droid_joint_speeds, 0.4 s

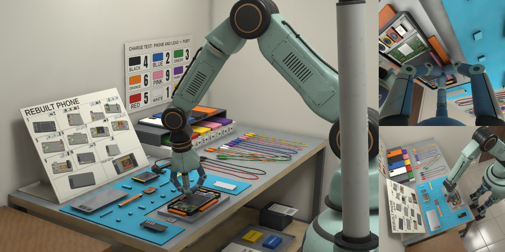R joints -6 34 108 -18 39 81, 443 7 23, -8 -18 -98, 51 -85 12, 3, tips 0 -8 133, 10 6 134, -7 4 132. Torso joints 290. Base. Camera -320 1192 614, 53 -81 -26, -84 -55 1

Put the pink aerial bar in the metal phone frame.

[-0.03, 0.02, -0.01, -0.04, 0.02, 0.08, 1.00, 0.000, 0.000, 0.000, 0.000, 0.000, 0.000, 0.000, -0.003, -0.002, 0.000, 0.000, 0.000, 0.000]
